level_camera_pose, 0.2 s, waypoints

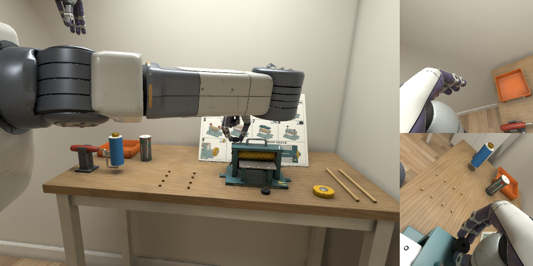R 122 200 761, 0 100 -1, -99 0 11, 17, tips 15 31 124, 24 63 125, 7 62 125, -10 43 56, -22 42 51. L -375 -141 760, 0 100 0, 16 0 -99, 96, tips 15 12 123, 21 -106 124, 4 -106 125, -13 -107 122, -28 -104 102. Base. Camera 335, 0 24 97, 100 -1 0
R531550440500600499401500511017t500500500i500500500m500500500r500500500l500500500 L406465440500600500516500401096t500500500i500500500m500500500r500500500l500500500 B500500500

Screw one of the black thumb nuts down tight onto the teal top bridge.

R530551440499600499402499519003t501515495i499492498m500492497r500499500l501499501
